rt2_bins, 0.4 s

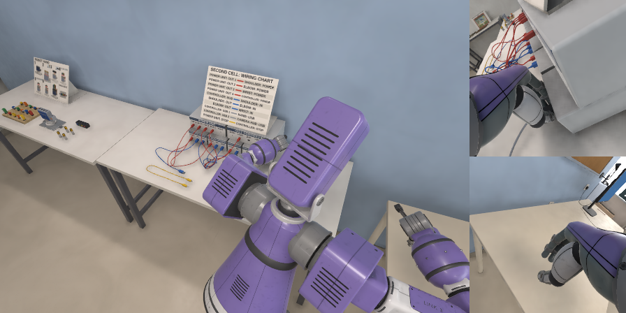R 465 -307 193, 7 6 -100, 78 -62 2, 25, tips 15 27 124, 24 67 125, 7 66 125, -10 41 66. L 506 479 42, 11 4 -99, 36 -93 1, 11, tips 11 -33 124, 22 -58 125, 6 -59 125, -10 -43 56. Base. Camera -326 -222 1113, 48 54 -69, 73 -69 -3

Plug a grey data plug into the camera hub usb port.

0 128 128 128 128 128 128 187 128 128 128 128 128 128 128 128 128 128 128 128 131 126 128 128 128 128 255 128 131 130 128 127 128 128 127 128 128 128 128 128 128 128
